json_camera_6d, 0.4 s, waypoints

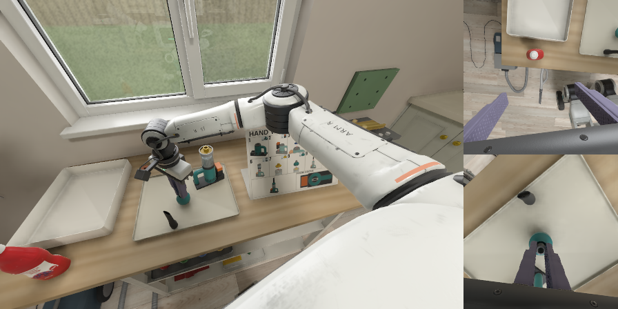R -182 138 558, 0 73 69, -86 -35 37, 16. L -455 118 168, 0 73 68, 88 -32 35, 128. Base. Head -28 43. Camera 1210, 0 -73 -68
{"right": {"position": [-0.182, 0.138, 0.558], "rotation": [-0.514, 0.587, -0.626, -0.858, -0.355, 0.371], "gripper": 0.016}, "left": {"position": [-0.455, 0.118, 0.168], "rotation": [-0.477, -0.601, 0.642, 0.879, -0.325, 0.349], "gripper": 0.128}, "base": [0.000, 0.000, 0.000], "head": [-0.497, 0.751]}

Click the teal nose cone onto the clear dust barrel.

{"right": {"position": [-0.155, 0.016, 0.484], "rotation": [-0.514, 0.586, -0.626, -0.858, -0.355, 0.372], "gripper": 0.006}, "left": {"position": [-0.455, 0.118, 0.168], "rotation": [-0.477, -0.601, 0.642, 0.879, -0.325, 0.349], "gripper": 0.128}, "base": [0.000, 0.000, 0.000], "head": [-0.496, 0.751]}
